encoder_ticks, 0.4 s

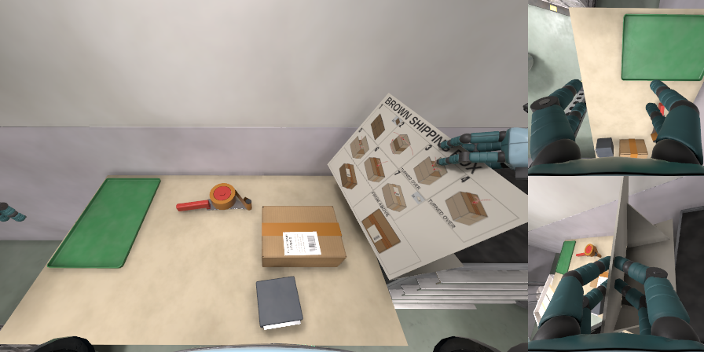R joints 111 107 -96 110 -57 67 -91, 440 -400 436, 55 54 -64, 21 -83 -52, 0, tips 19 -9 130, 19 3 129, -19 3 130, -19 -9 131. L joints 67 111 -71 98 -82 86 -13, 297 592 321, 0 -1 -100, 100 0 0, 90, tips 19 53 131, 19 -53 131, -19 -53 131, -19 53 131. Torso joints 852. Base. Head 0 50. Camera 130 0 729, 65 0 -76, 0 -100 0
3312,3263,952,3297,1395,2809,1008,0,19,-9,130,19,3,129,-19,3,130,-19,-9,131,2816,3315,1235,3162,1115,3030,1905,90,19,53,131,19,-53,131,-19,-53,131,-19,53,131,852,0,0,2048,2048,2612

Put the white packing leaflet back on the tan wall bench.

3279,3170,950,3417,1448,2757,1006,0,19,17,112,19,-31,99,-19,-35,97,-19,32,97,2816,3314,1235,3164,1113,3029,1907,90,19,53,131,19,-53,131,-19,-53,131,-19,53,131,852,0,0,2048,2048,2612
